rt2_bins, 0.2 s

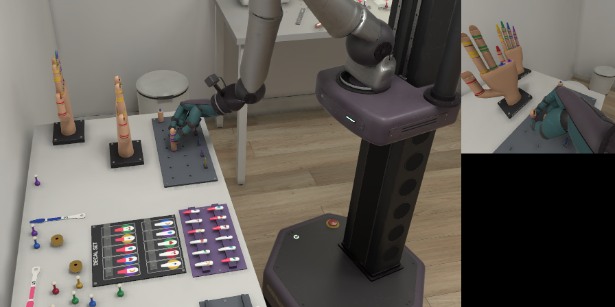R 508 -181 817, 69 14 -71, 20 -98 0, 2, tips 16 35 125, 16 59 125, 6 45 63, -10 43 56, -22 41 51. Base. Camera 922 966 1629, -37 -72 -58, -90 44 1

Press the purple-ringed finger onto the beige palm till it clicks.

0 128 128 128 128 128 128 249 127 120 130 127 136 131 128 128 128 128 128 128 128 128 128 128 128 128
